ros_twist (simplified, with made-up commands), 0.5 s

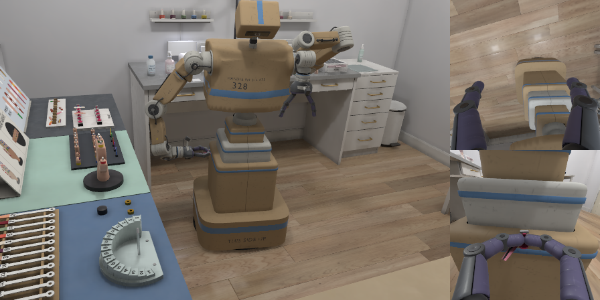R 20 -184 500, -8 100 -5, 100 8 0, 0, tips 0 -9 130, 0 6 131. L 385 136 846, 0 0 -100, 0 -100 0, 126, tips 0 75 146, 0 -74 147. Base. Camera 1880 -472 1412, -89 18 -43, 17 98 5

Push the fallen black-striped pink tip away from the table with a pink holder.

right_twist: {linear: {x: 0.002, y: 0.010, z: 0.000}, angular: {x: 0.00, y: 0.00, z: -0.02}}
right_gripper: {position: 0.000}
right_thumb: {thumb_x: 0.000, thumb_y: 0.000, thumb_z: 0.000}
right_index: {index_x: 0.000, index_y: 0.000, index_z: 0.000}
left_twist: {linear: {x: 0.000, y: 0.000, z: 0.000}, angular: {x: 0.00, y: 0.00, z: 0.00}}
left_gripper: {position: 0.126}
left_thumb: {thumb_x: 0.000, thumb_y: 0.000, thumb_z: 0.000}
left_index: {index_x: 0.000, index_y: 0.000, index_z: 0.000}
cmd_vel: {linear: {x: 0.000, y: 0.000}, angular: {z: 0.000}}
